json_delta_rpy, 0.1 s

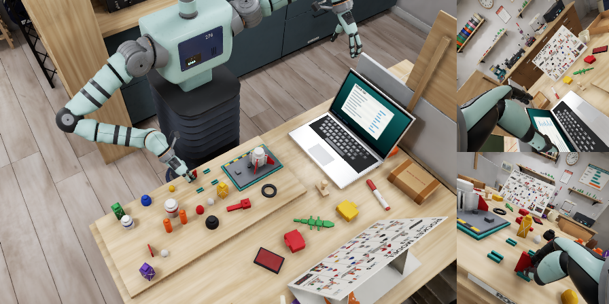R 345 -239 42, 15 36 -92, 99 -7 13, 0, tips 13 34 103, 18 43 106, 3 47 105. L 438 339 440, 0 0 -100, -100 0 0, 81, tips 13 10 103, 18 -89 104, 3 -90 105. Base. Camera 1097 -550 1254, -51 32 -80, 56 83 -2

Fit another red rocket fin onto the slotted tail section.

{"right": {"position": {"x": 0.3, "y": 0.9, "z": 6.1}}}
